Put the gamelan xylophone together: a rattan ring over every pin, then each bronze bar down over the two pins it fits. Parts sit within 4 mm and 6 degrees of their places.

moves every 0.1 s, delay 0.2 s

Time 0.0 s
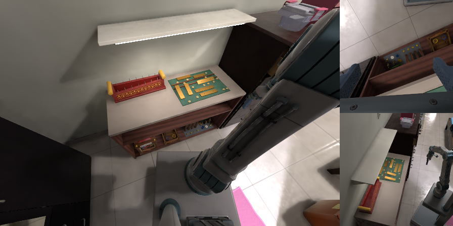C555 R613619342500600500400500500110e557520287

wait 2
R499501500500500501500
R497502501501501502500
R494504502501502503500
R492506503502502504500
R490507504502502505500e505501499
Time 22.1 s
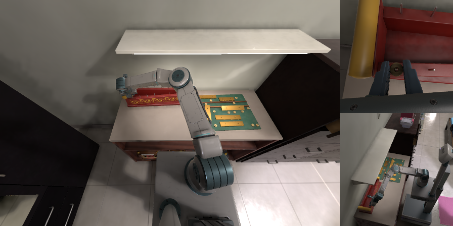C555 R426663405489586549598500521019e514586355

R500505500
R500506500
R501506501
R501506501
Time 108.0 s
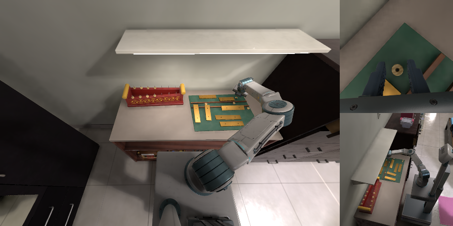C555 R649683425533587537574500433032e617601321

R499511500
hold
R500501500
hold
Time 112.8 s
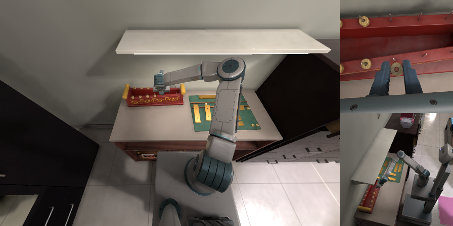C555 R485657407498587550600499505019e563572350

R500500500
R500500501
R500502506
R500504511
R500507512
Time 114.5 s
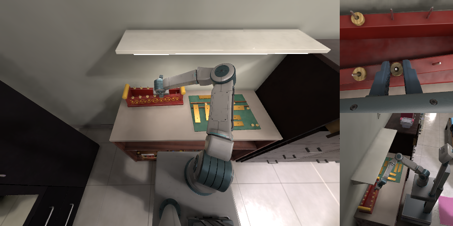C555 R484669412498587550600500505019e560581355

hold
hold
R500493500
R500482500
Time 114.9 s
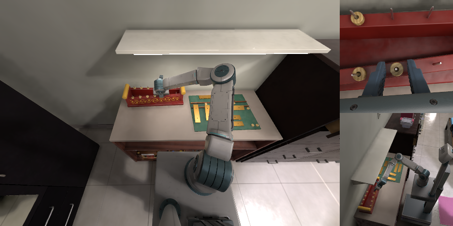C555 R484669412498587550600500505032e560581355

R507470499
R517463498e518477485
R531467497e529479481
R544481495e537484478
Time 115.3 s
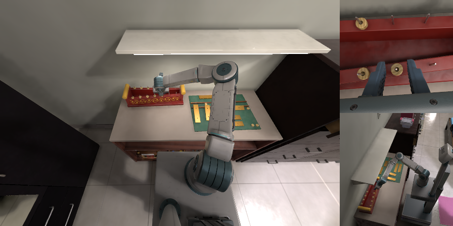C555 R485663412498587550600500505032e562576353

R553493495e541488476
R556499494e541492475
R555500494e540493473
R555500495e537494472
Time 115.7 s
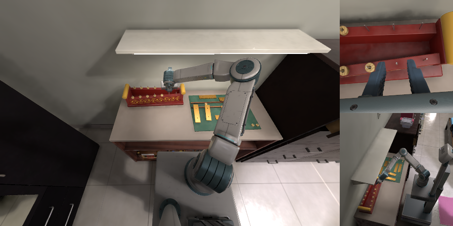C555 R502653410498586550600500505032e576569344

R555500495e536496470
R555500494e534497469
R555501494e531498469
R556502495e529499469
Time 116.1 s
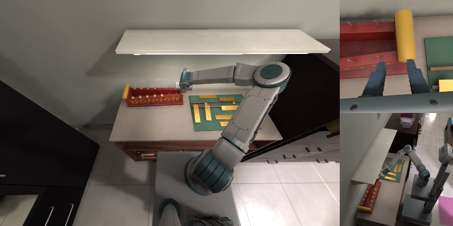C555 R525653408497586550600500505032e593566332

R555505495e527502469
R555506494e525504470
R555506494e524505470
R555507495e522507471
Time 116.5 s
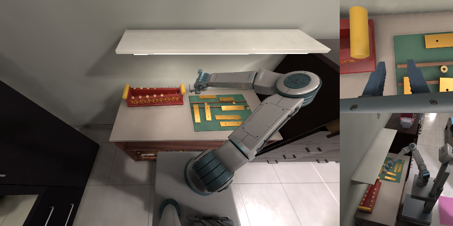C555 R549654406497586550600500505032e605566319

R554508495e520509473
R554508495e519510474
R555508494e518511474
R555509494e516514477
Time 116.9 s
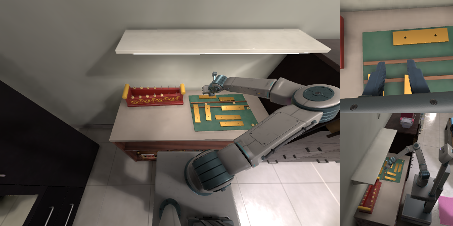C555 R572657404497586550600500505032e615569306

R555509495e515516478
R554509495e515518479
R554509494e514520480
R554509494e513521482
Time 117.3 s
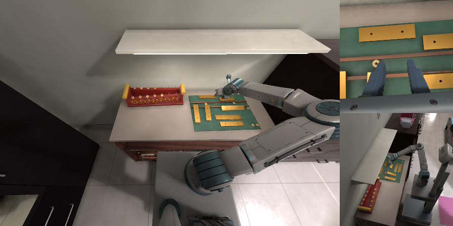C555 R595660402497586550600500505032e623574296

R555509494e512523484
R555508495e511525486
R555508495e509525489
R554508495e508526492
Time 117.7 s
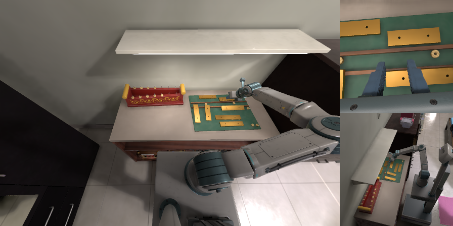C555 R615664400497586550600501505032e628584288

R554509494499501499500e506525495
R554509494
R552511495
R549517495
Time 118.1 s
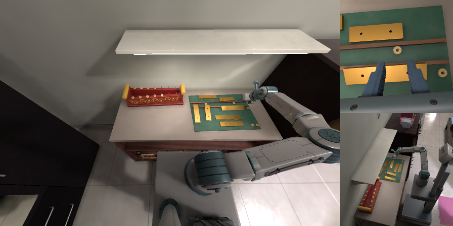C555 R642668398497587550600501505032e632595284

R538522497
R522523498
R509517499
hold
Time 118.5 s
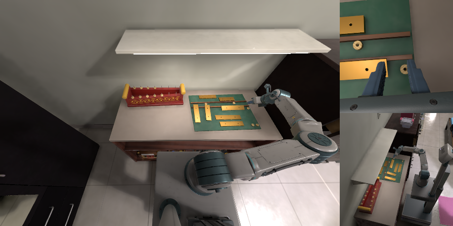C555 R661675396497587550600501505032e633606286

hold
hold
R500500500
R500504501
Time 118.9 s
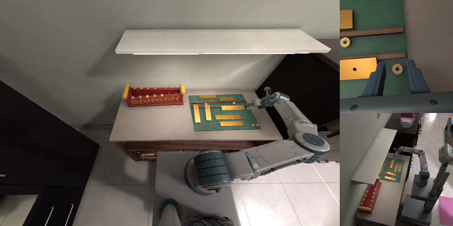C555 R664679396497587550600500505032e633609287

R500512501
R499517501
R499517501
R500515500
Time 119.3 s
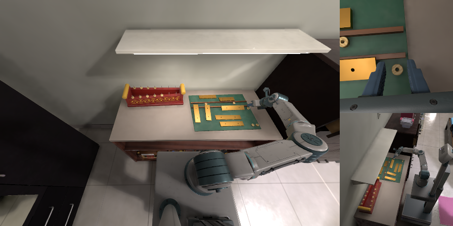C555 R664683396497587550600500505032e633610288

R500514500
R500511500
hold
hold
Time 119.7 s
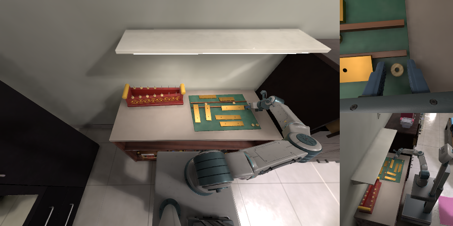C555 R664689396497587550600500505032e632614289

hold
hold
R500500500500500500485
hold
hold
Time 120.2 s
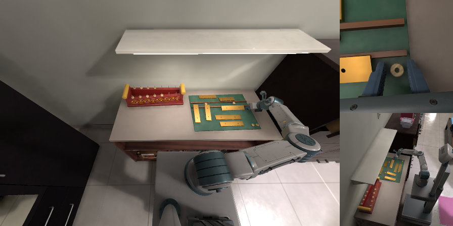C555 R664690396498587550600500505032e632615289

hold
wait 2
R500488500
R498474500
R492460501
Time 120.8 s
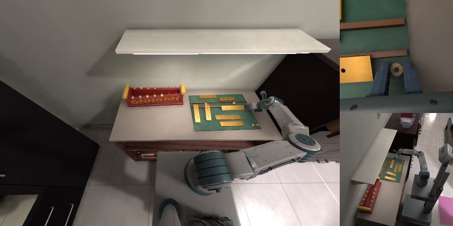C555 R664690396498587550600500505019e632615289

R483456503
R469463506
R455476509
R447486510e497477500
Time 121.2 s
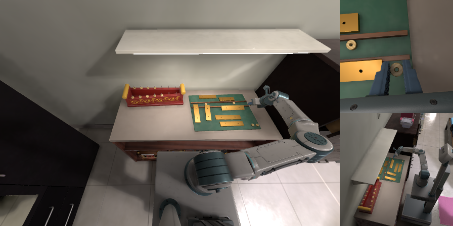C555 R660675397498587550600500505019e633605287

R445490511
R445491511
R445491511
R445491510
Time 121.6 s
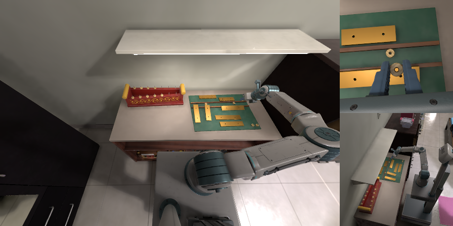C555 R640668401498587550600500504019e631594287

R445491510
R445491511e488480518
R445492511
R445492510501499501500
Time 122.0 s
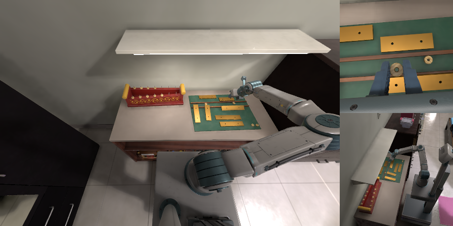C555 R617664405498587550600500504019e627583293

R445491510
R445491510e482485525
R445491511e481488527
R445491511e480490528
